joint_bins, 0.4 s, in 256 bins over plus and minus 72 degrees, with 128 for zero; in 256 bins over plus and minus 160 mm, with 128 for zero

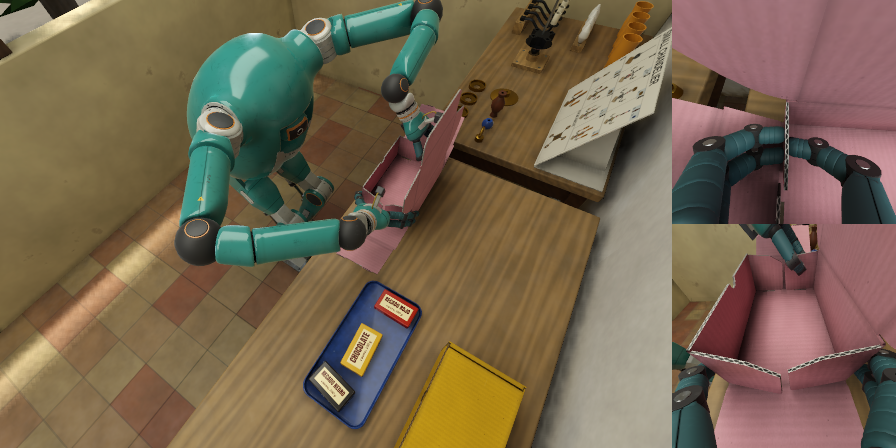R joints 104 82 -79 105 146 -46 18, 516 -106 42, -1 82 -57, 100 1 0, 126, tips 0 -79 141, 12 84 140, -12 82 140. L joints 124 65 -85 125 -121 81 4, 561 113 48, 62 1 -79, 1 -100 -1, 0, tips 0 10 129, 12 -6 130, -12 -5 130. Torso joints 322. Base. Camera 715 -604 785, -32 43 -84, 85 52 -6

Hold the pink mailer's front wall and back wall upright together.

128 128 128 127 128 127 128 255 128 126 128 128 132 127 128 125 129 128 128 128 128 128 128 128 0 128 133 130 128 124 129 128 122 132 128 128 128 128
